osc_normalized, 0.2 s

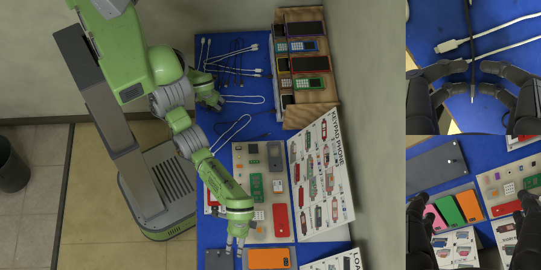R 98 -601 1006, 0 0 -100, 70 71 0, 126, tips 18 -74 147, 18 74 147, -18 74 147, -18 -74 147. L 302 -6 803, 17 13 -98, 59 -80 0, 15, tips 18 16 130, 18 -15 129, -18 -15 130, -18 15 130. Base. Camera -124 -968 2527, 17 44 -88, 88 -47 -6

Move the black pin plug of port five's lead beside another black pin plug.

[0.000, 0.000, 0.000, 0.000, 0.000, 0.000, -1.00, 0.000, 0.000, 0.000, 0.000, 0.000, 0.000, 0.000, 0.000, 0.000, 0.000, 0.000, 0.000, -0.002, 0.000, -0.017, 0.000, 0.000, 0.000, 0.75, 0.000, 0.003, 0.006, 0.000, -0.009, 0.004, 0.000, -0.007, 0.004, 0.000, 0.006, 0.006, 0.000, 0.000, 0.000]
